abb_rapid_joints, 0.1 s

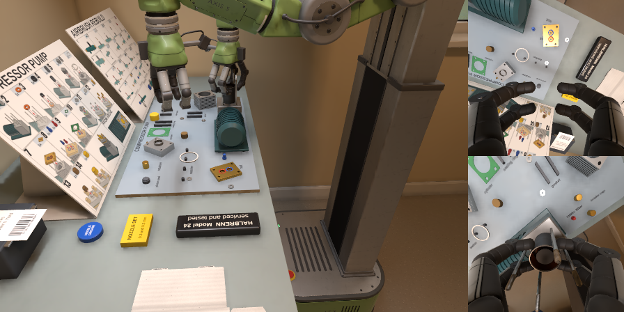R joints -31 -33 62 77 130 134 -72, 360 -31 932, 0 0 -100, -60 -80 0, 28, tips 19 -23 130, 18 21 130, -18 22 130, -18 -23 131. L joints 6 -16 72 57 121 146 45, 489 238 1010, 0 0 -100, -34 94 -1, 30, tips 18 23 131, 18 -23 130, -18 -23 130, -18 23 130. Torso joints 820. Base. Camera 390 846 1278, -4 -83 -55, -100 5 0
T_ROB_R: MoveAbsJ [-30.8,-33.3,61.8,77.4,130.4,134.0,-71.8], vmax, fine, tool0;
T_ROB_R: g_MoveTo 28.2;
T_ROB_R: Set_thumb [18.5,-23.0,130.4];
T_ROB_R: Set_index [18.4,21.2,130.5];
T_ROB_R: Set_middle [-18.4,22.0,130.4];
T_ROB_R: Set_ring [-18.4,-23.4,130.8];
T_ROB_L: MoveAbsJ [5.8,-16.2,71.9,56.6,121.3,146.5,45.5], vmax, fine, tool0;
T_ROB_L: g_MoveTo 29.8;
T_ROB_L: Set_thumb [18.5,22.9,130.5];
T_ROB_L: Set_index [18.4,-22.9,130.2];
T_ROB_L: Set_middle [-18.4,-23.0,130.4];
T_ROB_L: Set_ring [-18.4,22.6,130.4];
Set_torso [820.3];
Set_base [0.0,0.0,0.0];

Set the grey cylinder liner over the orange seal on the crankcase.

T_ROB_R: MoveAbsJ [-30.8,-33.3,61.8,77.5,130.4,134.0,-71.7], vmax, fine, tool0;
T_ROB_R: g_MoveTo 13.8;
T_ROB_R: Set_thumb [18.5,-19.0,128.4];
T_ROB_R: Set_index [18.4,12.2,126.5];
T_ROB_R: Set_middle [-18.4,13.9,126.4];
T_ROB_R: Set_ring [-18.4,-12.4,124.8];
T_ROB_L: MoveAbsJ [5.9,-16.2,72.0,56.6,121.3,146.5,45.5], vmax, fine, tool0;
T_ROB_L: g_MoveTo 29.9;
T_ROB_L: Set_index [18.4,-23.1,130.3];
T_ROB_L: Set_middle [-18.4,-23.3,130.5];
T_ROB_L: Set_ring [-18.4,22.8,130.5];
